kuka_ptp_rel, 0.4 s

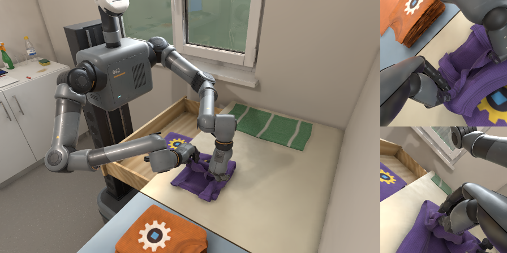R joints 21 43 -28 111 98 -64 -62, 480 -43 207, 5 42 -91, -11 90 41, 0, tips 16 44 121, 25 58 125, 6 59 126, -13 52 121. L joints 65 17 -57 68 64 -80 -29, 623 -28 206, 6 42 -91, -11 90 41, 0, tips 17 -37 124, 24 -53 125, 6 -54 125, -13 -48 121. Torso joints 603. Base. Camera 957 -645 911, -51 65 -57, 80 61 -2

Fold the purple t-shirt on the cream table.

R: PTP_REL {A1 -1.66, A2 -0.06, A3 1.34, A4 -2.02, A5 2.41, A6 -0.72, A7 -3.82}
L: PTP_REL {A1 1.09, A2 -3.18, A3 -1.68, A4 -4.13, A5 -1.06, A6 0.73, A7 0.52}
